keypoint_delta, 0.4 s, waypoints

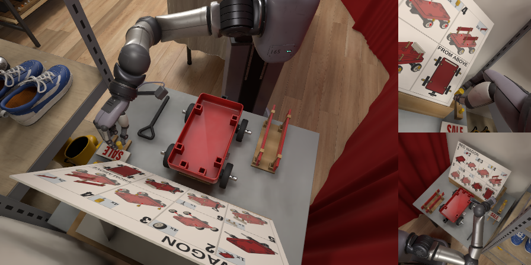R -198 495 265, 0 93 -37, -65 -28 -71, 2, tips 13 28 104, 13 49 105, 6 37 53, -9 36 47. Base. Camera 653, 0 86 51, 100 0 0

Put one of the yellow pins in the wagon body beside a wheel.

R568526520522498505536501505t501512496i502489496m500500500r500500500 B500500500
